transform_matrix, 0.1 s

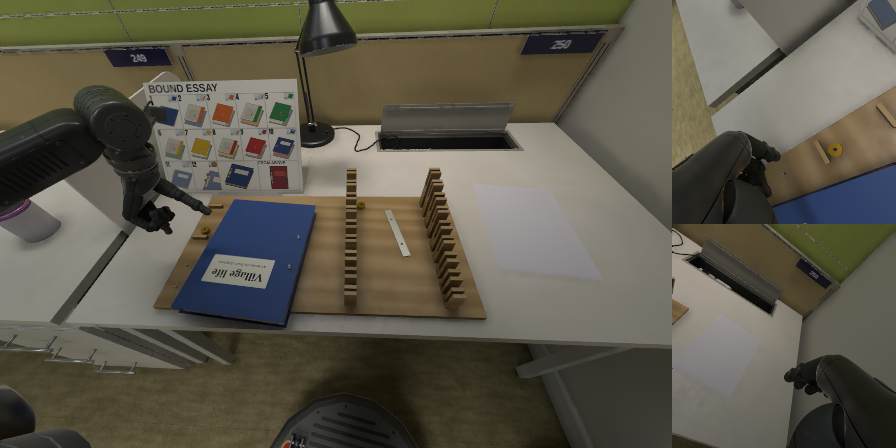R 370 -478 384, 0 0 -100, 100 0 0, 96, tips 15 -12 123, 21 106 124, 4 106 125, -13 107 122, -28 104 102. L 420 418 123, 5 -42 -90, 27 -87 42, 71, tips 15 12 123, 15 -104 124, 6 -44 74, -10 -40 66, -21 -39 60. Base. Head 13 40. Camera 163 19 499, 62 17 -76, 22 -98 -4
right matrix: 0.001 1.000 0.002 0.370 1.000 -0.001 0.002 -0.478 0.002 0.002 -1.000 0.384; gripper: 0.096; thumb: 0.015 -0.012 0.123; index: 0.021 0.106 0.124; middle: 0.004 0.106 0.125; ring: -0.013 0.107 0.122; little: -0.028 0.104 0.102
left matrix: 0.961 0.270 0.053 0.420 0.267 -0.866 -0.423 0.418 -0.068 0.421 -0.905 0.123; gripper: 0.071; thumb: 0.015 0.012 0.123; index: 0.015 -0.104 0.124; middle: 0.006 -0.044 0.074; ring: -0.010 -0.040 0.066; little: -0.021 -0.039 0.060
base: 0.000 0.000 0.000
head: 0.222 0.694

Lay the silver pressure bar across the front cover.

right matrix: 0.001 1.000 0.003 0.369 1.000 -0.001 0.002 -0.478 0.002 0.003 -1.000 0.384
left matrix: 0.966 0.256 0.044 0.420 0.251 -0.874 -0.416 0.417 -0.068 0.413 -0.908 0.125; gripper: 0.068; thumb: 0.015 0.010 0.124; index: 0.015 -0.103 0.124
head: 0.224 0.694
